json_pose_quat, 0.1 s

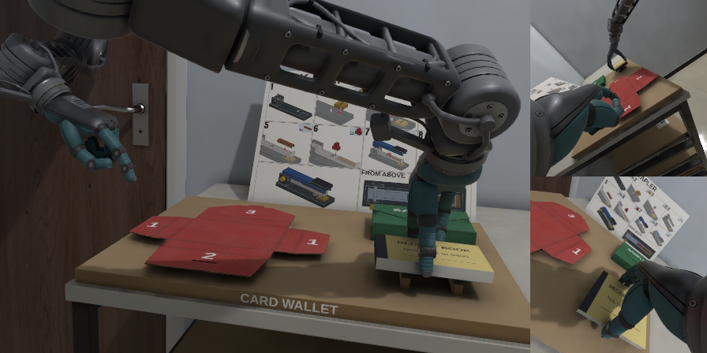R 532 -226 62, 0 0 -100, 13 99 0, 85, tips 16 -3 125, 21 97 125, 4 97 125, -13 97 121. L 73 -65 92, 20 -4 -98, -96 17 -21, 0, tips 33 -78 94, 29 -110 121, 5 -40 63, -10 -38 59. Base. Camera 362 -854 276, -4 98 -21, 100 5 4
{"right": {"position": [0.532, -0.226, 0.062], "rotation": [0.002, 0.063, 0.998, 0.001], "gripper": 0.085, "thumb": [0.016, -0.003, 0.125], "index": [0.021, 0.097, 0.125], "middle": [0.004, 0.097, 0.125], "ring": [-0.013, 0.097, 0.121]}, "left": {"position": [0.073, -0.065, 0.092], "rotation": [0.065, -0.639, 0.762, -0.081], "gripper": 0.000, "thumb": [0.033, -0.078, 0.094], "index": [0.029, -0.110, 0.121], "middle": [0.005, -0.040, 0.063], "ring": [-0.010, -0.038, 0.059]}, "base": [0.000, 0.000, 0.000]}

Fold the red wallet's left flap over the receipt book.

{"right": {"position": [0.507, -0.215, 0.085], "rotation": [0.002, 0.065, 0.998, 0.001], "gripper": 0.070, "thumb": [0.015, 0.018, 0.126], "index": [0.021, 0.085, 0.127], "middle": [0.004, 0.091, 0.125], "ring": [-0.013, 0.093, 0.122]}, "left": {"thumb": [0.033, -0.079, 0.094], "index": [0.029, -0.111, 0.121]}}
